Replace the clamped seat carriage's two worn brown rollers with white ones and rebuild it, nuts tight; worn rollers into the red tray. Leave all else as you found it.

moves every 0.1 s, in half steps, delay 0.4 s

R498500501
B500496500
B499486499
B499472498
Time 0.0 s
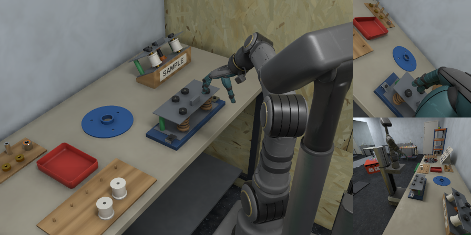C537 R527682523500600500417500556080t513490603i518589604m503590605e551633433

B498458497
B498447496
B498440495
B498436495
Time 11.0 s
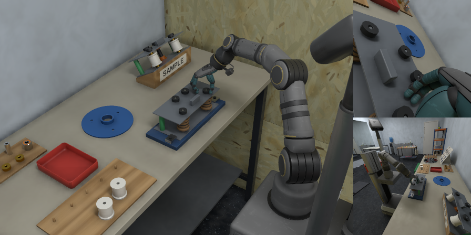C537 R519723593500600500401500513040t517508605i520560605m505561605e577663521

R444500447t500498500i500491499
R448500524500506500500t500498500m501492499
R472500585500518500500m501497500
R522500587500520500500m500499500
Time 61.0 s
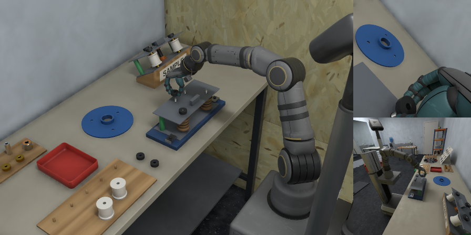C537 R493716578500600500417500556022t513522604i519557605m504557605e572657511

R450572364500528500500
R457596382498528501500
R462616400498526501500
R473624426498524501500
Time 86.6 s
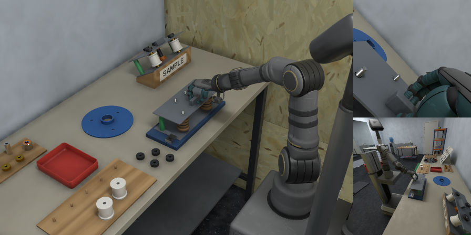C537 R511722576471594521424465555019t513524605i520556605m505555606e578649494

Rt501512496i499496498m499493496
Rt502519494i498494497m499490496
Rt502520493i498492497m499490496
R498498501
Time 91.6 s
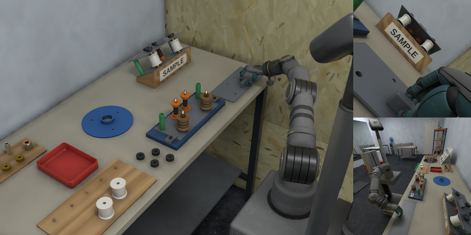C537 R566745638468592522425461554011t513528605i520552605m506551606e595694540

Rt500490500i500508500m500508499
Rt500490499i500506500
Rt500490500
Rt500491500m499501500
hold
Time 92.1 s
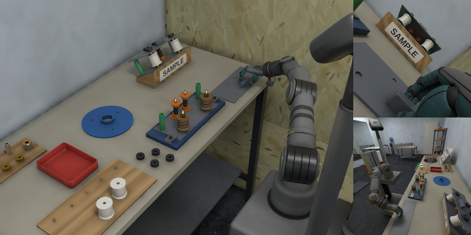C537 R566745638468592522425461554016t513525605i520554606m506554606e595694540

hold
Rt500494501
hold
hold
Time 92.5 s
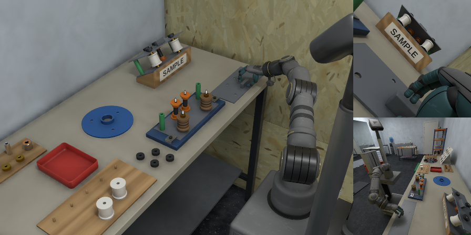C537 R566745638468592522425461554029t513519604i520561605m506561605e595694540

R499476498t500495501
R496444498498504497500
R488402489488514486500t500497501
R477374477477528477500t500503500
R459364455467540467500t500505500
R447370434461546461500
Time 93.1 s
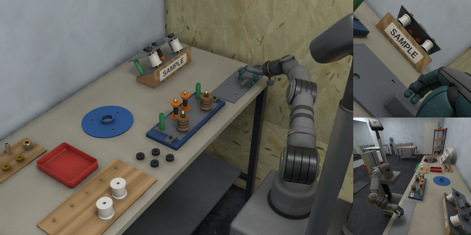C537 R566744638468592522425461554034t513514604i520561605m505561605e595694540

R440394420465544463500
R441424419471538469500
R458456439481528479500
hold
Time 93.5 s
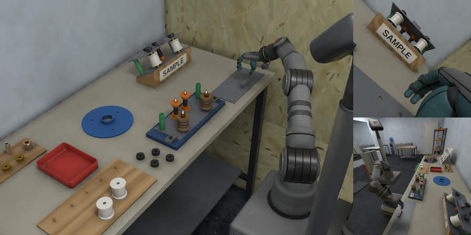C537 R564729635479596516428474565033t513515605i520561605m505561605e589681535

R490492485
hold
hold
hold
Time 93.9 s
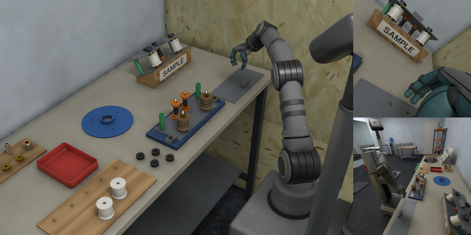C537 R555715622499600501442498582031t513517605i520561605m505561605e577666525

B500501500
B502508500
B505521500
B508536500
B511549499
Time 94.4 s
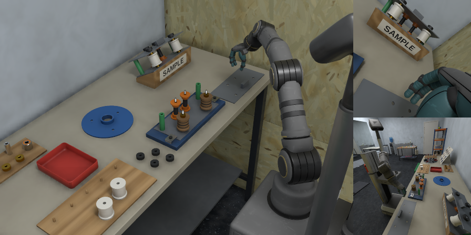C537 R555714621500600500444500583031t513517605i520561605m505561605e576665523

B513557499
B514559499
B513557500
B512550500
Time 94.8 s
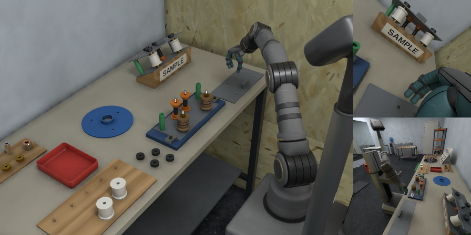C537 R549715616500600499444500583031t513517605i520561605m505561605e570665518

B509540500
B506526499
hold
hold
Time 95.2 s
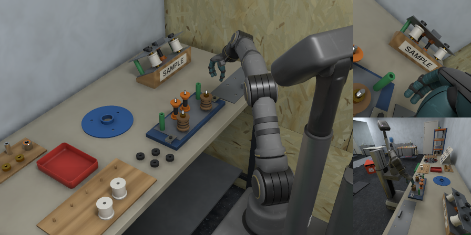C537 R533714602500600500444500583031t513517605i520561605m505561605e552665502

hold
hold
hold
hold
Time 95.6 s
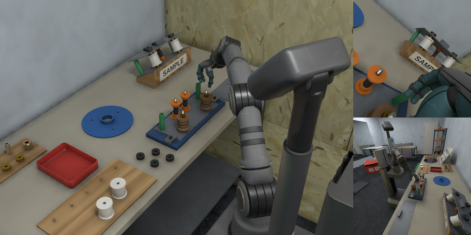C537 R521714591500600500444500583031t513517605i520561605m505561605e543665494

hold
R499510498t500502500i500499500m500499500
R498520497t500506499i500497499m500497499
R498522497t500501500i500499500m500499500
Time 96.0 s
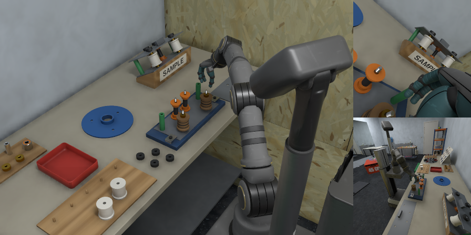C537 R522714592500600500444500583031t513517605i520561605m505561605e543665494

hold
R500506500
Rt500499500
hold
hold
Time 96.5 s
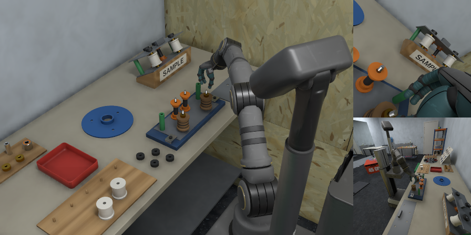C537 R522717592500600500444500583026t513521604i520559605m505559605e543665494

R500520500
R500538500
R500554500
R500554500t500503500i500497500m500497500
R500540500t500505500i500495500m500495500
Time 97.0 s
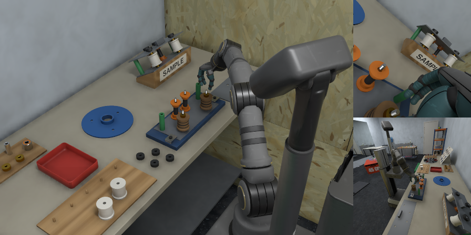C537 R522717592500600500444500583028t513519604i520560605m505560605e543665494

Ri500495500m500495500
Rt500505500i500494500m500495500
Rt500504500i500494500m500495500
Rt500504500i500494500m500495500
